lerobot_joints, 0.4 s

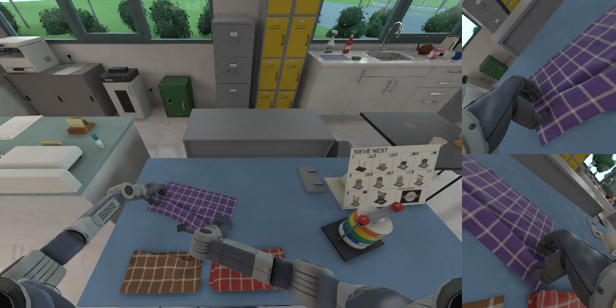R joints -14 23 -60 71 -17 -85 94, 400 58 815, 0 0 -100, 94 -35 0, 40, tips 15 19 124, 21 74 125, 4 75 125, -12 76 122, -28 77 109. L joints 60 51 -91 53 80 -34 -35, 563 354 815, 1 -1 -100, -94 34 -1, 35, tips 15 -22 124, 21 -72 126, 4 -73 125, -13 -73 122, -28 -75 109. Torso joints 696. Base. Head 0 44. Camera 114 1 1561, 72 0 -70, 0 -100 0
{"right_j1.pos": -14.2, "right_j2.pos": 23.0, "right_j3.pos": -59.6, "right_j4.pos": 71.2, "right_j5.pos": -17.3, "right_j6.pos": -85.0, "right_j7.pos": 93.6, "right_grip.pos": 42, "right_thumb_x.pos": 14.7, "right_thumb_y.pos": 18.9, "right_thumb_z.pos": 124.2, "right_index_x.pos": 21.0, "right_index_y.pos": 74.1, "right_index_z.pos": 125.2, "right_middle_x.pos": 4.1, "right_middle_y.pos": 74.7, "right_middle_z.pos": 125.1, "right_ring_x.pos": -12.4, "right_ring_y.pos": 75.6, "right_ring_z.pos": 121.8, "right_little_x.pos": -28.0, "right_little_y.pos": 77.0, "right_little_z.pos": 109.4, "left_j1.pos": 60.3, "left_j2.pos": 51.2, "left_j3.pos": -91.0, "left_j4.pos": 53.1, "left_j5.pos": 80.1, "left_j6.pos": -33.6, "left_j7.pos": -35.2, "left_grip.pos": 37, "left_thumb_x.pos": 14.8, "left_thumb_y.pos": -22.4, "left_thumb_z.pos": 123.9, "left_index_x.pos": 20.9, "left_index_y.pos": -72.5, "left_index_z.pos": 125.5, "left_middle_x.pos": 3.8, "left_middle_y.pos": -73.0, "left_middle_z.pos": 125.5, "left_ring_x.pos": -12.6, "left_ring_y.pos": -73.5, "left_ring_z.pos": 121.8, "left_little_x.pos": -28.0, "left_little_y.pos": -75.4, "left_little_z.pos": 109.2, "t1.pos": 696.2, "forward.pos": 0.0, "left.pos": 0.0, "turn_left.pos": 0.0, "pan.pos": 0.0, "tilt.pos": 44.1}

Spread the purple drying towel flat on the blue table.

{"right_j1.pos": -14.0, "right_j2.pos": 23.1, "right_j3.pos": -59.6, "right_j4.pos": 70.5, "right_j5.pos": -17.3, "right_j6.pos": -84.2, "right_j7.pos": 93.6, "right_grip.pos": 60, "right_thumb_x.pos": 15.4, "right_thumb_y.pos": 9.7, "right_thumb_z.pos": 124.2, "right_index_x.pos": 21.0, "right_index_y.pos": 83.7, "right_index_z.pos": 125.3, "right_middle_x.pos": 4.1, "right_middle_y.pos": 82.7, "right_middle_z.pos": 125.1, "right_ring_x.pos": -12.4, "right_ring_y.pos": 80.0, "right_ring_z.pos": 121.8, "right_little_x.pos": -27.8, "right_little_y.pos": 81.5, "right_little_z.pos": 109.4, "left_j1.pos": 59.8, "left_j2.pos": 50.9, "left_j3.pos": -90.6, "left_j4.pos": 52.3, "left_j5.pos": 80.6, "left_j6.pos": -33.4, "left_j7.pos": -35.9, "left_grip.pos": 57, "left_thumb_x.pos": 17.3, "left_thumb_y.pos": -8.6, "left_thumb_z.pos": 124.7, "left_index_x.pos": 20.9, "left_index_y.pos": -79.5, "left_index_z.pos": 125.6, "left_middle_x.pos": 3.8, "left_middle_y.pos": -80.5, "left_middle_z.pos": 125.4, "left_ring_x.pos": -12.6, "left_ring_y.pos": -79.8, "left_ring_z.pos": 121.8, "left_little_x.pos": -27.8, "left_little_y.pos": -81.6, "left_little_z.pos": 109.3, "t1.pos": 695.8, "forward.pos": 0.0, "left.pos": 0.0, "turn_left.pos": 0.0, "pan.pos": 0.0, "tilt.pos": 44.1}
